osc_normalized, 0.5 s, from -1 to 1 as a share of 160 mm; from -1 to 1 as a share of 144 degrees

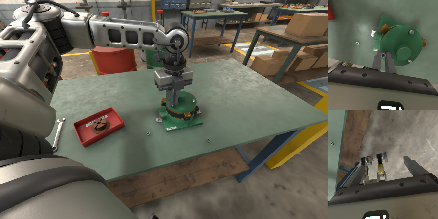R 342 -215 1067, 0 0 -100, 0 -100 0, 110. L 431 228 967, 1 0 -100, 82 -57 1, 12. Base. Head 34 43. Camera 109 46 1270, 61 41 -68, 56 -83 0

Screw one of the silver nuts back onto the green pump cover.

[0.000, 0.000, 0.000, 0.000, 0.000, 0.000, -1.00, 0.000, 0.003, -0.017, 0.000, 0.000, 0.000, 1.00, 0.000, 0.000, 0.000, 0.000, 0.000]
